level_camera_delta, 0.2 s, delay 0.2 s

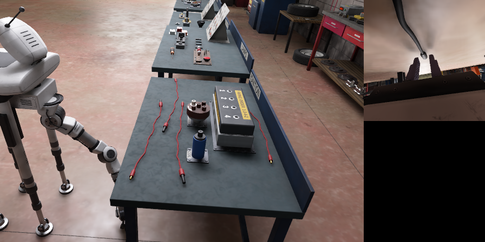R -289 1473 1222, -16 68 72, -97 0 -22, 25. Base. Camera 1502, 3 53 85, 100 -6 0

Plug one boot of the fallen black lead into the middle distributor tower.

R496521517500500500500 B500500500
